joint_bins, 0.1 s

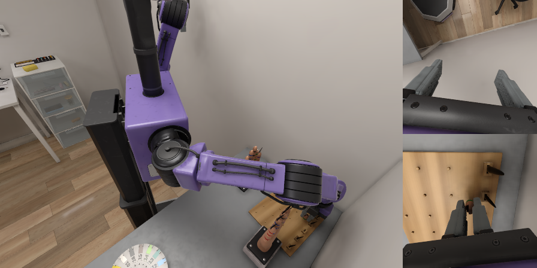R joints 102 34 31 70 111 56 -29, 576 -348 48, 0 0 -100, 50 -87 0, 16. L joints 161 -17 -82 91 68 -128 -31, 250 499 597, 0 0 -100, 0 100 0, 94. Torso joints 784. Base. Camera 45 -566 816, 22 72 -66, 96 -28 1

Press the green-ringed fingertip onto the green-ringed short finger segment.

139 126 127 140 126 133 134 0 128 128 128 128 128 128 128 255 128 128 128 128
